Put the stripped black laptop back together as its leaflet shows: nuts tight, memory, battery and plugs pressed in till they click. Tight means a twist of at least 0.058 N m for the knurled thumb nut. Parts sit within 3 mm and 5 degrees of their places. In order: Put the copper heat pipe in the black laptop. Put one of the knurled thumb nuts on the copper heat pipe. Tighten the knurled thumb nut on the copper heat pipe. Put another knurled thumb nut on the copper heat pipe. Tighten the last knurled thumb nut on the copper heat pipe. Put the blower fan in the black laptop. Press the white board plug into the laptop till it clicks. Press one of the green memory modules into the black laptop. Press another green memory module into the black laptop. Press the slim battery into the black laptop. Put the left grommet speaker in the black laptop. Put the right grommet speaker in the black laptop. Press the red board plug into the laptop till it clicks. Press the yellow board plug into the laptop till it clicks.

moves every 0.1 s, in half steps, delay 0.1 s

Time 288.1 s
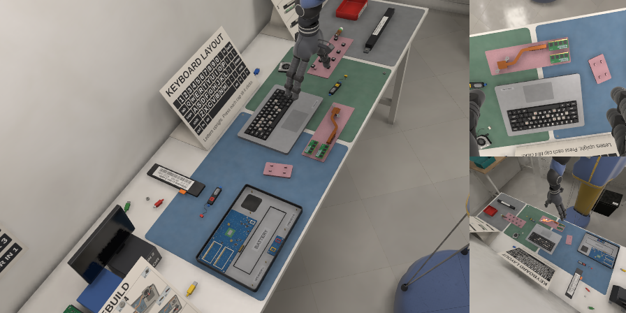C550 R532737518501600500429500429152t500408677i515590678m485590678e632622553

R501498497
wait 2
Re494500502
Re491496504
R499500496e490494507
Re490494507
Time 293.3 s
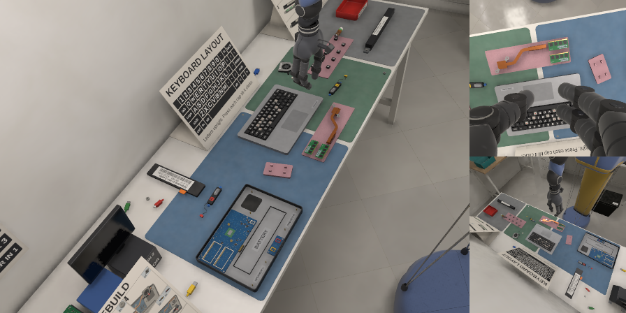C550 R532737518501600500429500429026t500473683i515521682m485521682e623607558

R499496496t500510495i500495497m500495497
hold
R499496496i500498499m500498499
Rt500501499
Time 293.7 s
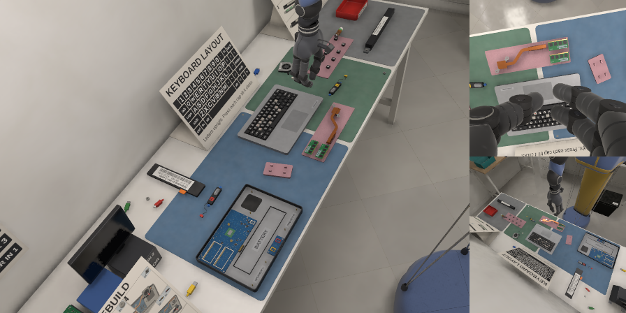C550 R532737518501600500429500429009t500484677i515515678m485515678e623607558

hold
hold
R510510500500508500500t500480495i500523489m500523489
R522526507500516500500t500481488i500520482m500520482
R535546515500526500500t500483483
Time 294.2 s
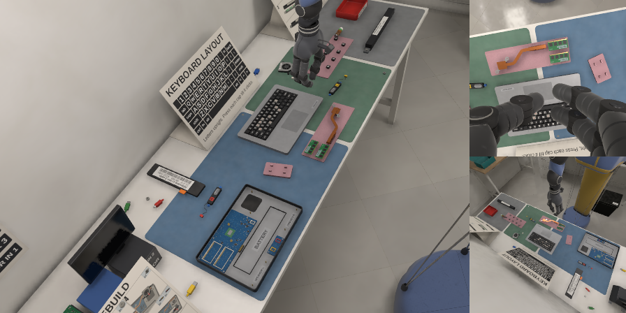C550 R534739518501600500426501432025t500475675i515523673m485523673e625609561

R545562523501536502500t500495486i500502491m500502491
R551582528501540502500t500501493i500493498m500493498e531564542
R554596526500540500500i500490499m500490499e530572540
R549606522500536500500t500503499i500495500m500495500e524580535
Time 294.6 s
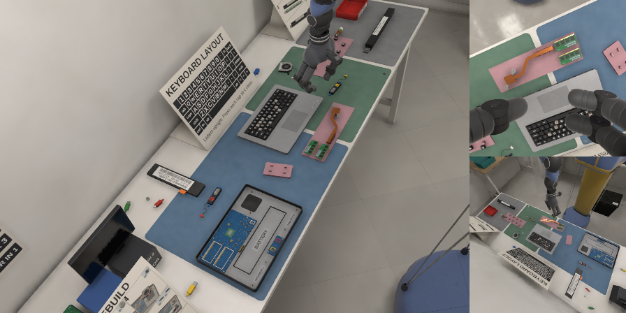C550 R544755524500600500411500454038t500468659i515528660m485528660e631622569

R541606518501530502500t500506500i500495500m500495500e520582530
R531592513501522502500t500507500e515570521
R523576509500514500500t500504500e505558511
R515554504500508500500t500504500
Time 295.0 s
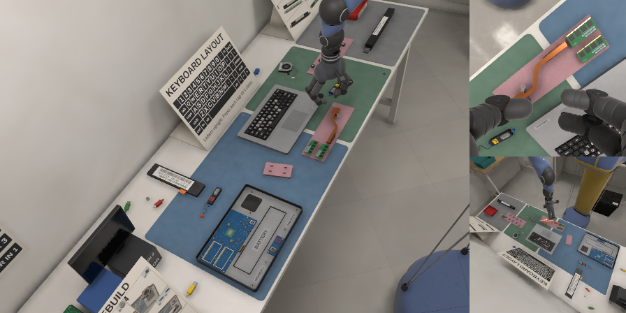C550 R552777528500600500404500474026t500474659i515522660m485522660e634637574

R509532503501506502500t500499499i500499499m500499499
R506514501t500502499i500497499m500497499
Rt500500499i500499500m500499500
Rt500503499i500498499m500498499
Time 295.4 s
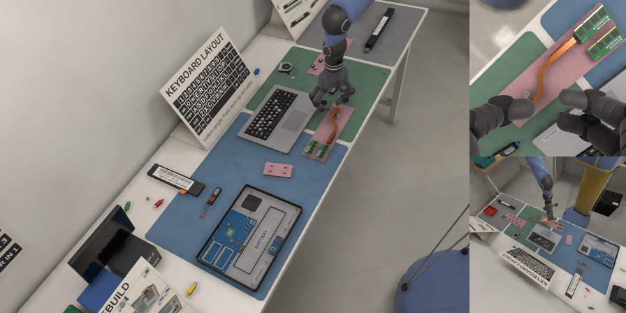C550 R554784529500600500403500477023t500475658i515520660m485520660e635641575

Rt500502501i500501501m500501501
R501500497t500501501
R502510499
R504522499i500501500m500501500
R506536498
